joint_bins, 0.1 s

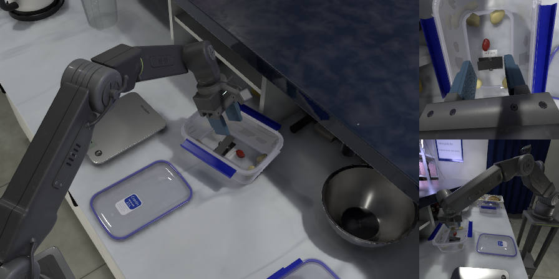R joints -28 58 66 -28 64 -67, 556 164 113, 13 -40 -91, -94 -33 1, 44. Camera 78 -439 936, 38 54 -75, 81 -58 -1

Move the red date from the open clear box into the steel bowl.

131 133 128 126 122 129 120
